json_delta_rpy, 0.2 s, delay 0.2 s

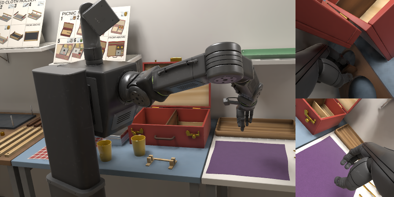R 384 -409 972, 0 0 -100, 86 51 0, 27, tips 13 19 104, 18 59 105, 4 59 105, -11 59 102, -23 61 92. L 628 228 845, 4 2 -100, -35 94 1, 3, tips 13 -30 104, 21 -45 105, 6 -46 105, -9 -34 48, -18 -35 43. Base. Camera -725 -876 1468, 74 61 -29, 61 -78 -8

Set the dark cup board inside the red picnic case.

{"left": {"position": {"x": -7.6, "y": 19.1, "z": 6.8}, "grip": 0.00}}
